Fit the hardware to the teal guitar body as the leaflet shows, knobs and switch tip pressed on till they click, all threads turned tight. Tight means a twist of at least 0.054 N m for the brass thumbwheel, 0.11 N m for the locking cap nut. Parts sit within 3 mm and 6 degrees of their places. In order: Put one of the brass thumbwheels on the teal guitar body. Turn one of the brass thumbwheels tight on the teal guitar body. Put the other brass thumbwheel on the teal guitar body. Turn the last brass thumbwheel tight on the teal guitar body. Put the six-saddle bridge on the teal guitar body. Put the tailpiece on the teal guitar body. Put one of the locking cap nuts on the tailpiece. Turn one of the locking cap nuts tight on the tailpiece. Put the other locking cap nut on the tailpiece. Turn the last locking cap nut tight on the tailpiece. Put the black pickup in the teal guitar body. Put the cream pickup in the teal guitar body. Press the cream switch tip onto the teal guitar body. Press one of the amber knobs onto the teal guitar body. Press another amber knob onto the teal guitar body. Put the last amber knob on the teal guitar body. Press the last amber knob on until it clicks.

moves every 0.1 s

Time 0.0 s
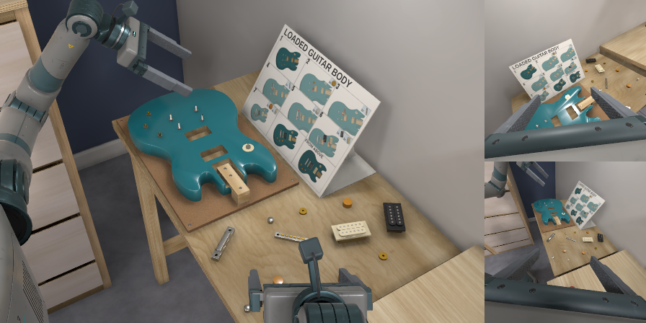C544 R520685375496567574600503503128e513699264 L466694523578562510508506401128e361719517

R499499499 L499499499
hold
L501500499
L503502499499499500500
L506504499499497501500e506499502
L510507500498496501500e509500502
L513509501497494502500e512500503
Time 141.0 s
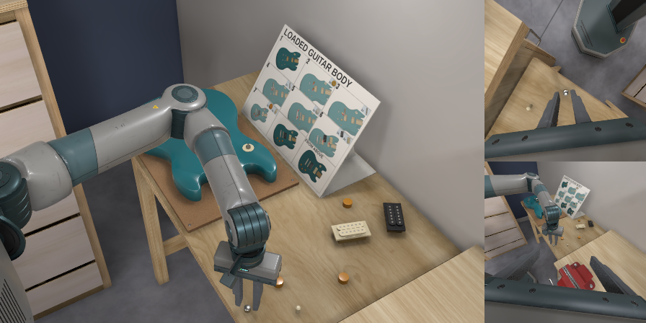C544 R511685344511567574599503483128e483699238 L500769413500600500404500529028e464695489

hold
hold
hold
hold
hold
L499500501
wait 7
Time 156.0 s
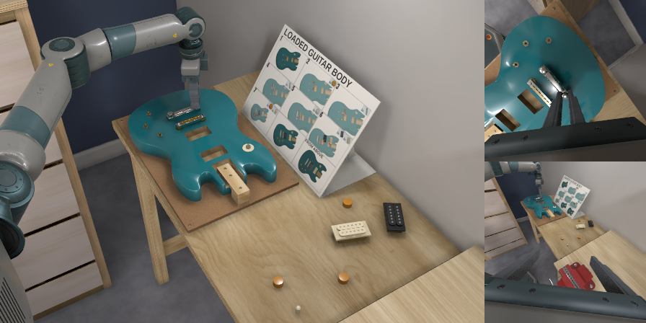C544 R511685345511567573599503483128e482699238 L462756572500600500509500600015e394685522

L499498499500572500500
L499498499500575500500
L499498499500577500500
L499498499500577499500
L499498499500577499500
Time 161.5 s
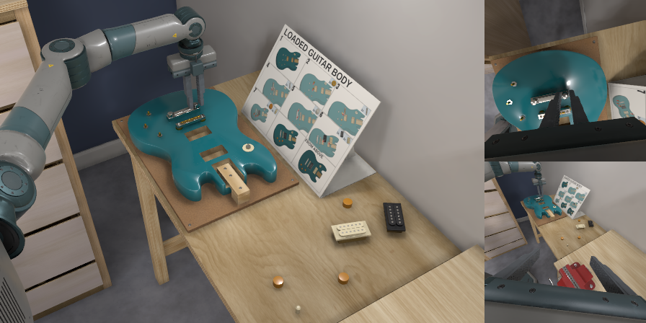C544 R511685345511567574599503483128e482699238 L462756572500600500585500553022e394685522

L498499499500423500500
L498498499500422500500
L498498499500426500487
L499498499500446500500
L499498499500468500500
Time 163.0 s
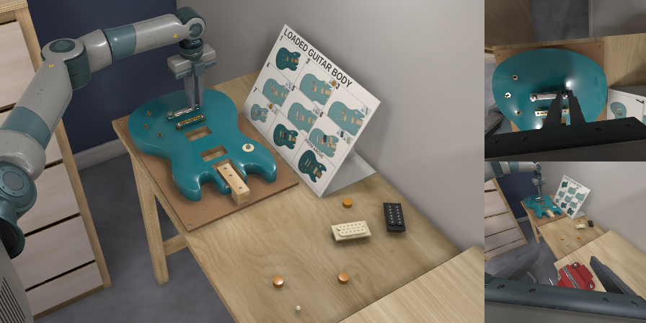C544 R511685345511567573599503483128e482699238 L462756572500600500588500547015e394686522

L499498499500577499500
L499498499500577499500
L499498498500577499500
L499498498500577500500
L498498498500578500500
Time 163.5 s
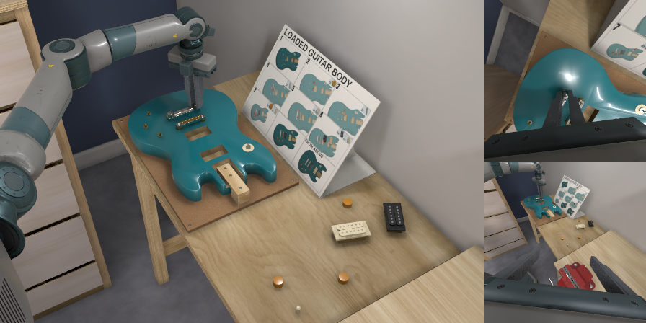C544 R511685345511567573599503483128e482699238 L462756572500600500586500448015e394686522

L498498499500578500500
L498498499500577500500
L498498499500577500500
L498498499500577500500
L498498499500577500500
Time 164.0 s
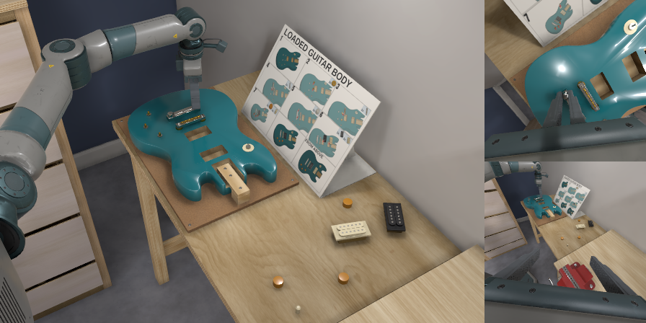C544 R511685345511567574599503483128e482699238 L463756572500600500499500400015e394686522

L498498499500577500500
L498498499500577500500
L498498499500577500500
L498498500500577500500
L498498500500577500500
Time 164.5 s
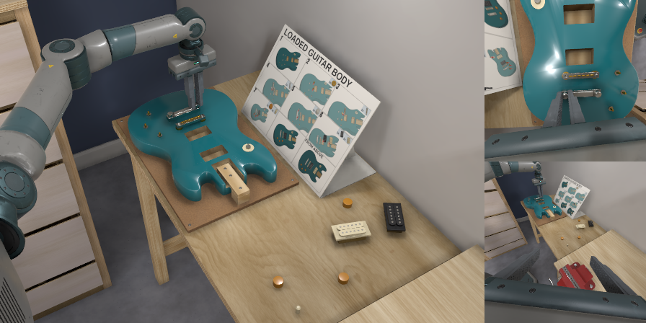C544 R511685345511567574599503483128e482699238 L462756572500600500413500450015e394686522

L498498500500577500500
L498498500501577500500
L499498500501574500500
L499498500501555500500
hold
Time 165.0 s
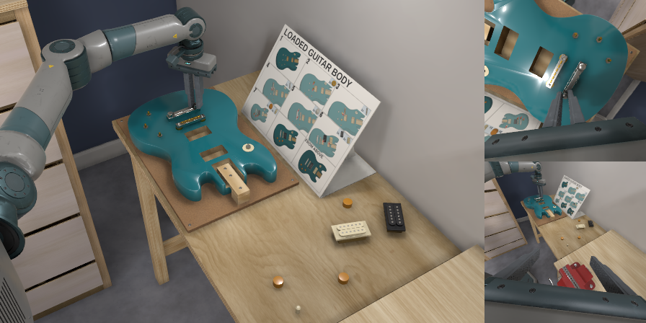C544 R511685345511567574599503483128e483699238 L462756572500600500411500545015e394686522

hold
hold
hold
hold
L499498500500500499510
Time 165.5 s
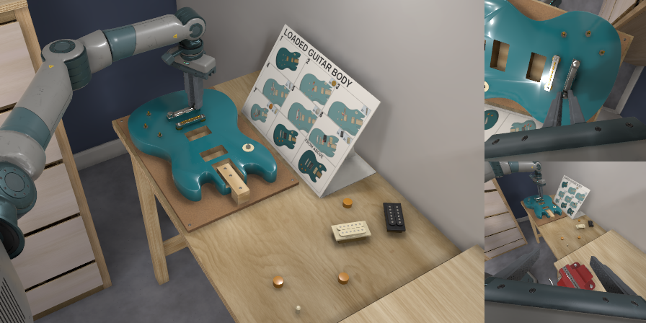C544 R511685345511567574599503483128e483699238 L462756572500600500417500555015e394686522

L499498500500500499507
hold
hold
L499498498501496500500
L499498498501477500500
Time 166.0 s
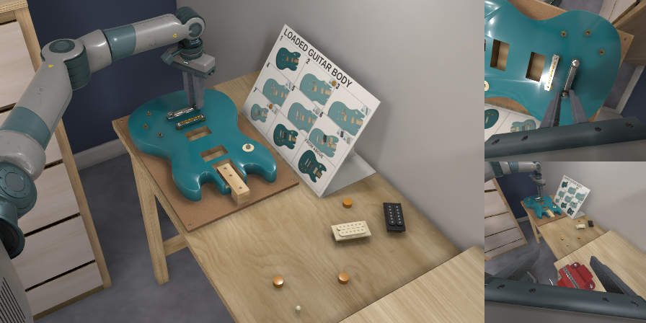C544 R511685345511567574599503483128e482699238 L462756572500600500416500555022e394686522

L499498498500454500500
L498499499500436500500
L499499499500428500500
L499499499500425500500
L499498499500424500500
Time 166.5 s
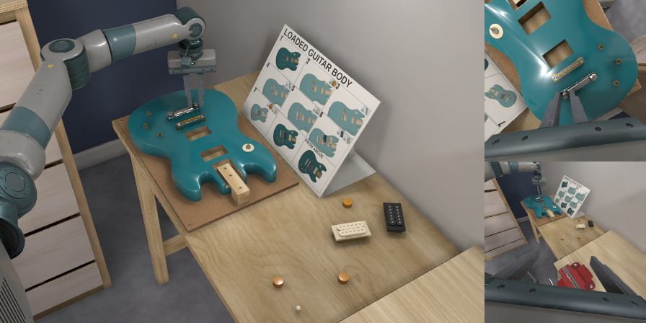C544 R511685345511567573599503483128e482699238 L462756572500600500402500482022e393686522

L499498499500423500500
L499498499500423500500
L499499499500423500500
L499499499500423499500
L499499498500423499500
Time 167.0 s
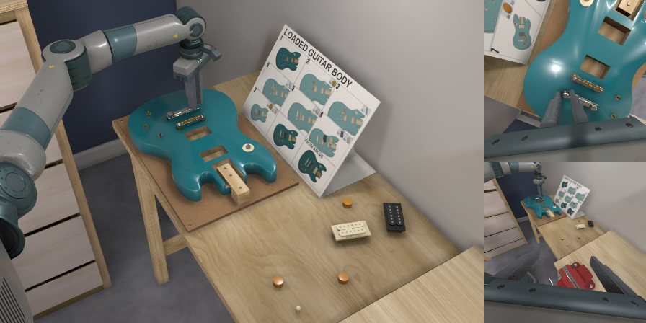C544 R511685345511567573599503483128e482699238 L462756572500600500465500406022e394686522

L498498498500423500500
L498498498500423500500
L499498499500422500500
L499499499500422500500
L499498499500423500500
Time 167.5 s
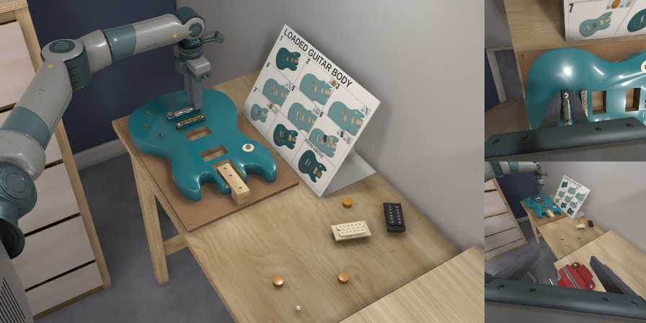C544 R511685345511567574599503483128e482699238 L462756572500600500563500423022e394686522

L499498499500423500500
L499498499500423500500
L499499499500423500500
L499499499500423500500
L499499499500423500500
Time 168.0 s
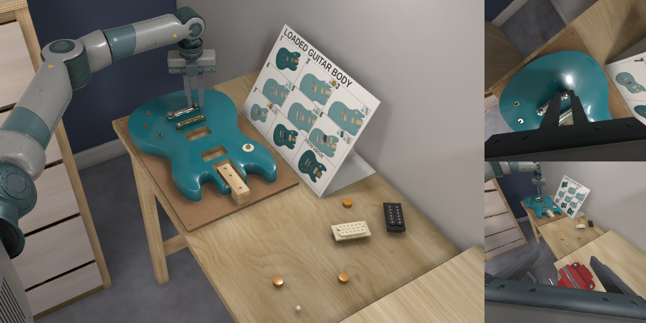C544 R511685345511567574599503483128e482699238 L462756572500600500599500515022e394686522

L498498499500423500500
L498498498500423500500
L498498498500423500500
L499498498500423500500
L499499499500426500487
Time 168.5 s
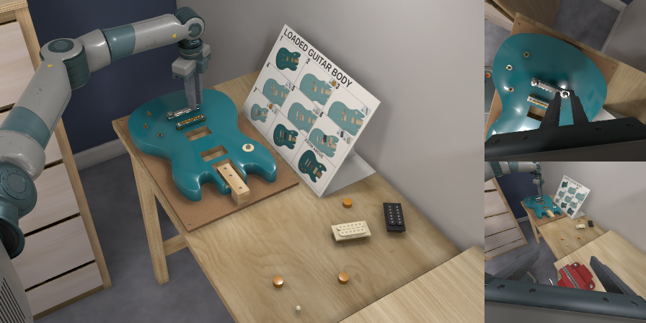C544 R511685345511567574599503483128e482699238 L462756572500600500538500593022e393685522

L499499499500446500500
L499499499500468500500
hold
L499499499500499500500
L499499499500522500500
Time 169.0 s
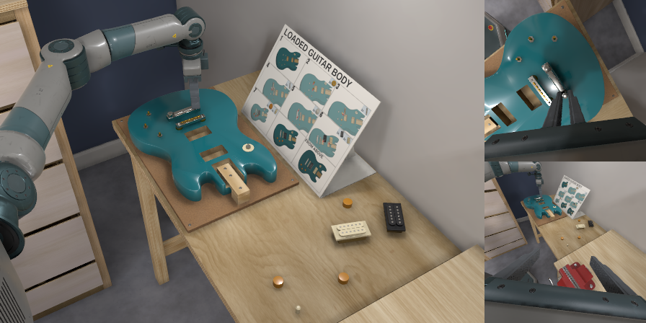C544 R511685345511567574599503483128e483699238 L462756572500600500491500600015e393686522

L499499499500545500500
L499499499500563500500
L499499499500572500500
L499499499500575500500
L499499499500577500500
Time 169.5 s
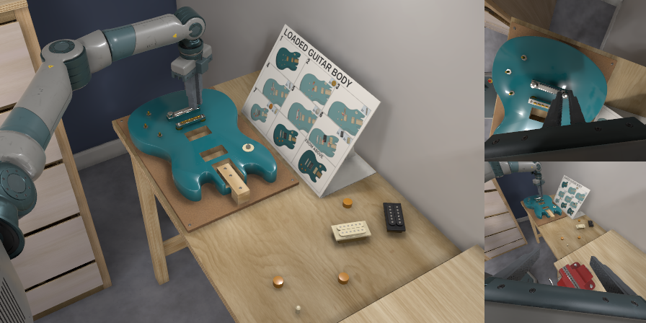C544 R511685345511567574599503483128e483699238 L462756572500600500562500579015e394686522

L499499499500577500500
L499499499500577500500
L499499499500577500500
L499499499500577499500
L499499499500577499500
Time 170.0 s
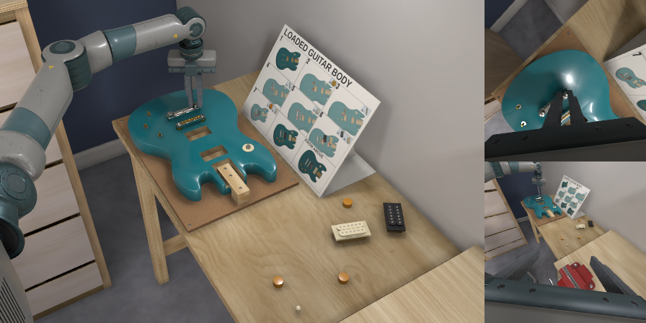C544 R511685345511567574599503483128e483699238 L462756572500600500599500487015e394687522

L499499499500577499500
L499499499500577499500
L499499499500578499500
L499499499500578500500
L499499499500577500500
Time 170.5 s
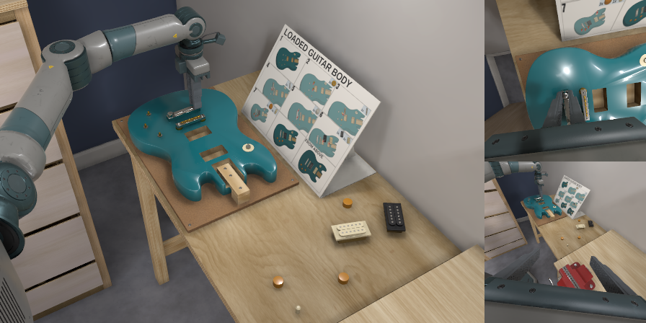C544 R511685345511567574599503483128e483699238 L462756572500600500539500408015e394686522

L499499499500577500500
L499499499500577499500
L498499499500577499500
L498498499500577499500
L498498499501577500500
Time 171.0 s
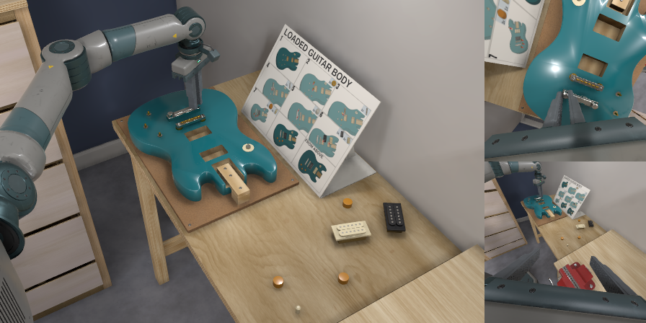C544 R511685345511567574599503483128e483699238 L462756572500600500441500419015e394686522

L498498499501577500500
L499498499501577500500
L499498499500577500500
L499498499500578500500
L499498499500574500500
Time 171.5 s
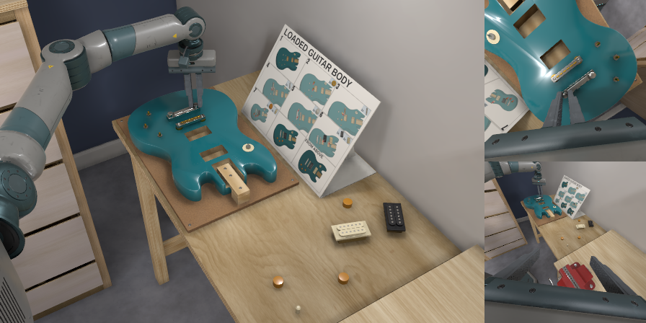C544 R511685345511567573599503483128e482699238 L462756572500600500400500509015e394686522

L499498499500555500500
hold
L498499498500514500500
hold
hold
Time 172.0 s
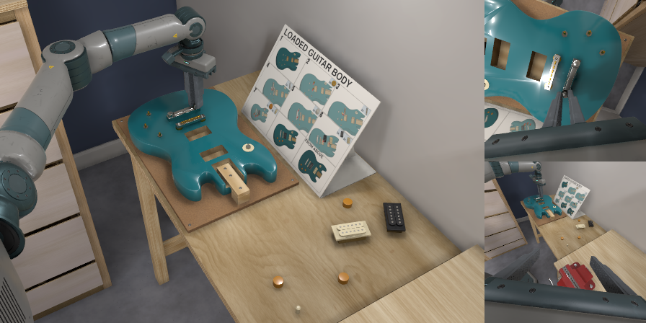C544 R511685345511567574599503483128e482699238 L463756572500600500416500554015e394686522

hold
L498499498500501500510
L498499498500501500508
hold
L499498499
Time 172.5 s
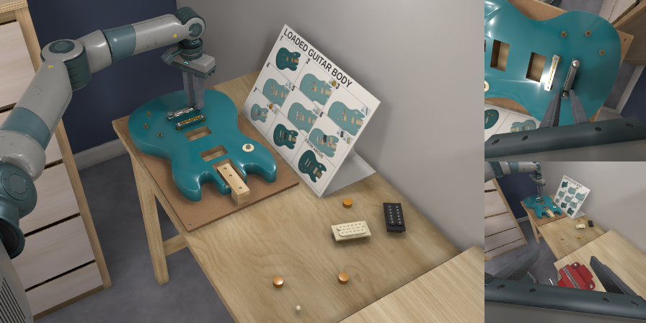C544 R511685345511567574599503483128e482699238 L462756572500600500417500555023e393686522

hold
hold
hold
L499491499
L500482497500499500500
L505468489500496499500
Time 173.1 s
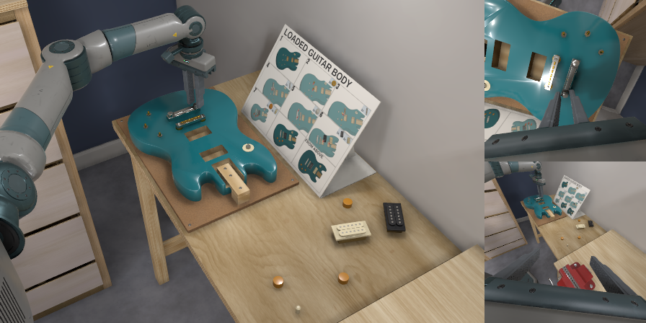C544 R511685345511567573599503483128e482699238 L463754572500600500417500555023e394686522

L512458478500491498500
L524458461500484496500
L534464445499477495500
L542476433498473494500
L546485428497470493500
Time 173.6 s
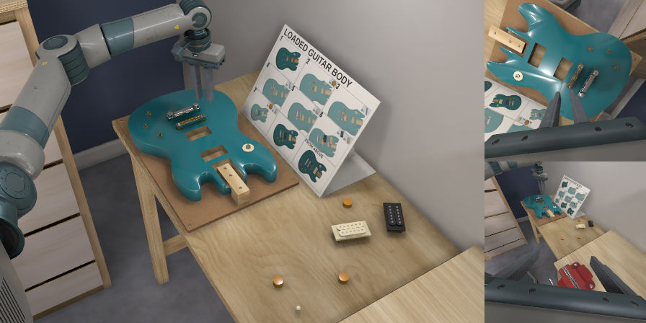C544 R511685345511567574599503483128e482699238 L472741558505600500407504536023e392683522

L548492426497470493500e513511500
L549496425496469493500e519515499
L551497425495469492500e527520497
L553498426494468492500
L557498429493468492500
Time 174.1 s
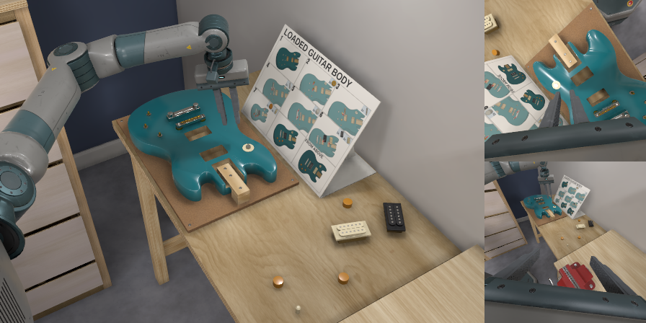C544 R511685345511567573599503483128e483699238 L492739530514599500401514495023e399689521

L560498432493468492500
L564498436492468492500
L567498440492468492540
L570497445491468493540
L574497449491468493540
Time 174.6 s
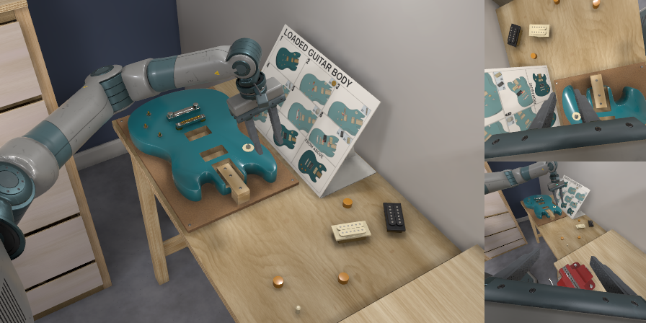C544 R511685345511567573599503483128e483699239 L517739506524597499414520452062e421701515

L577497454491468493540
L579497458490469492531
L581497463490469492500
L582498467490470492500
L584499470489471493500e567505446
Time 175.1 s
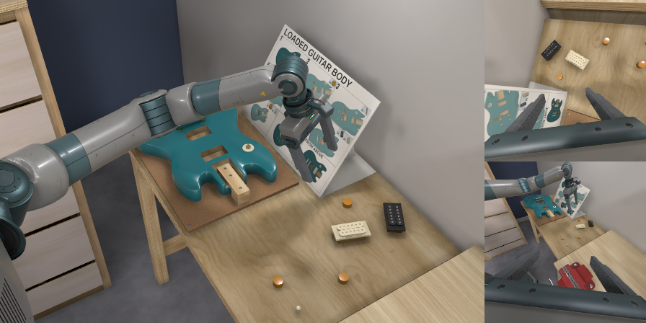C544 R511685345511567573599503483128e483699239 L548739491533594497444518419103e447707500

L584501472489471493500
L584506473488471493500
L582513474489472493500
L575525477490474493500
L566537480491478494500
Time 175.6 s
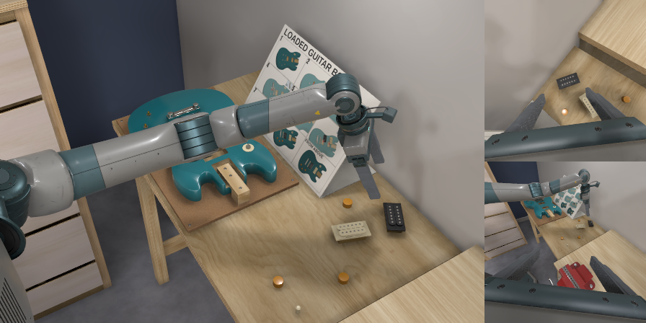C544 R511685345511567573599503483128e483699238 L581742480542591496479506402103e471705478

L547545486494484495500
L528547492496490496500
L512542498
L503534501500497498500
L500524502
